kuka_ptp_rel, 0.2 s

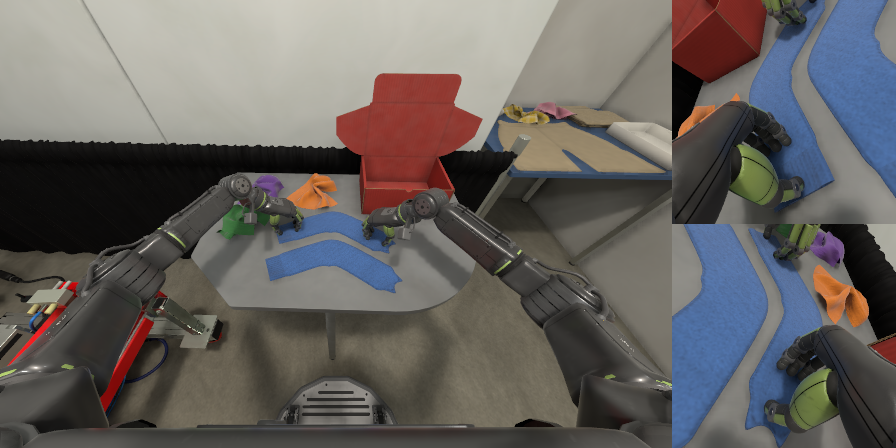R joints 48 35 -53 85 70 -61 -23, 539 -129 802, 0 1 -100, 55 84 0, 38, tips 15 21 124, 21 73 126, 4 73 125, -12 74 122, -28 76 109. L joints 57 30 -57 62 87 -64 -51, 584 157 797, -1 -1 -100, -37 93 0, 38, tips 15 -20 125, 21 -73 125, 4 -74 126, -12 -74 122, -28 -76 109. Torso joints 394. Base. Head 0 48. Camera 103 0 1361, 67 0 -74, 0 -100 0

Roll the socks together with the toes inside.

R: PTP_REL {A1 -0.22, A2 -0.13, A3 -0.06, A4 -0.32, A5 -0.06, A6 0.29, A7 -0.27}
R: GRIP(38.0)
L: PTP_REL {A1 -0.14, A2 -0.20, A3 0.01, A4 -0.42, A5 0.00, A6 0.15, A7 -0.34}
L: GRIP(38.4)
